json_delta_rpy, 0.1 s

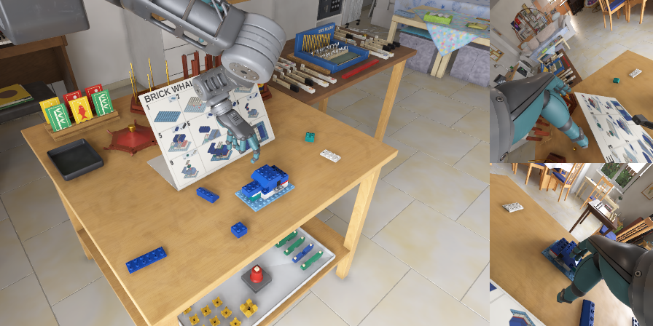R 369 -272 104, 0 0 -100, 21 -98 0, 80, tips 15 -1 125, 23 94 125, 6 94 125, -10 40 66. L 460 -51 380, 0 0 -100, -100 0 0, 96, tips 15 12 123, 21 -106 124, 4 -106 125, -13 -107 122. Base. Camera -184 -932 747, 51 59 -62, 76 -65 0

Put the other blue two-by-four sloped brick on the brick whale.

{"base": {"forward": -24.7, "left": 0.0, "turn_left": 0.0}}
